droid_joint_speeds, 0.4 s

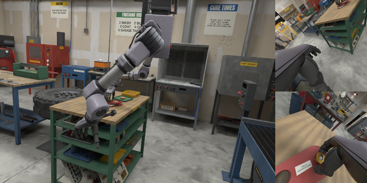R joints 9 25 70 62 -77 -89, 421 -376 53, 1 -2 -100, 30 96 -1, 45, tips 14 17 124, 23 77 126, 5 76 125, -13 77 122, -34 77 110. L joints -45 76 86 135 -31 -89, 228 561 122, -6 0 -100, -78 63 4, 96, tips 15 20 118, 27 -113 120, 5 -115 121, -17 -114 117, -41 -110 98. Torso joints 700. Base. Camera -73 1274 536, 14 -97 -21, -98 -16 9

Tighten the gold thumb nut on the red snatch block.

[0.88, -0.35, -1.26, -0.98, -0.83, -2.02, 0.53, 0.000, 0.000, 0.000, 0.000, 0.000, 0.000, 0.000, 0.000, 0.000, 0.000, 0.000, 0.000, 0.000, 0.000, 0.000, 0.00, 0.00, 0.00, 0.00, 0.00, 0.00, 0.00, 0.000, 0.000, 0.000, 0.000, 0.000, 0.000, 0.000, 0.000, 0.000, 0.000, 0.000, 0.000, 0.000, 0.000, 0.000, 0.000, 0.000, 0.000, 0.000]
